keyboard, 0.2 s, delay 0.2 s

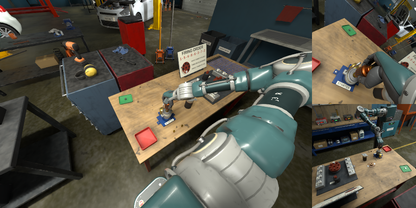R 74 535 437, 0 100 0, -53 0 85, 34, tips 17 23 124, 20 71 125, 3 74 126, -12 64 121, -28 68 110. Base. Head -38 50. Camera 1552, 0 77 64, 100 0 0

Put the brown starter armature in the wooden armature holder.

> r24 x14
